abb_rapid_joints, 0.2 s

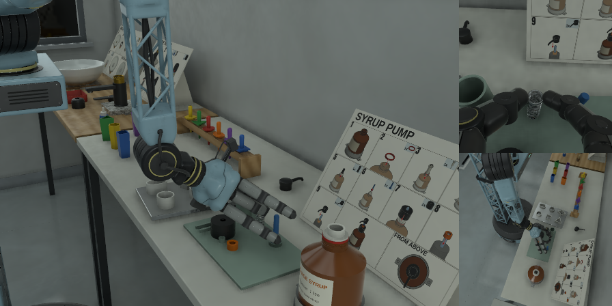R joints 65 57 6 126 -58 -52 84, 524 -396 81, 82 0 -57, 1 -100 0, 16, tips 0 -21 175, 30 120 161, 0 19 177, -30 120 161. Torso joints 619. Camera 40 -1246 576, 41 84 -36, 90 -44 0
MoveAbsJ [65.0,56.5,6.1,126.4,-58.1,-52.4,83.6], vmax, fine, tool0;
g_MoveTo 16.2;
Set_thumb [0.0,-20.9,175.4];
Set_index [30.3,119.7,161.2];
Set_middle [0.0,18.6,177.5];
Set_ring [-30.3,119.6,161.3];
Set_torso [619.3];

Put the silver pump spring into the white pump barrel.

MoveAbsJ [65.1,55.9,6.2,126.7,-58.3,-52.2,83.9], vmax, fine, tool0;
g_MoveTo 1.2;
Set_thumb [0.0,-11.9,172.4];
Set_index [30.3,111.7,167.3];
Set_middle [0.0,5.5,172.3];
Set_ring [-30.3,111.6,167.3];
